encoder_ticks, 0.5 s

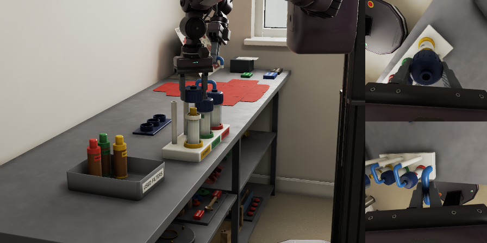R joints 124 69 -123 135 -57 11 -6, 381 -157 252, 12 39 -91, -27 -87 -41, 11. L joints 108 41 -115 111 -73 8 87, 442 173 197, 0 1 -100, 95 32 0, 55. Torso joints 752. Base. Camera 375 1831 582, 6 -96 -27, -100 -6 -1
3459,2836,646,3583,1400,2168,1980,11,3282,2518,738,3316,1212,2140,3033,55,752,0,0,2048

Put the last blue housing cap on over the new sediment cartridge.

3459,2836,646,3583,1400,2168,1980,0,3258,2519,731,3306,1231,2122,3029,48,752,0,0,2048
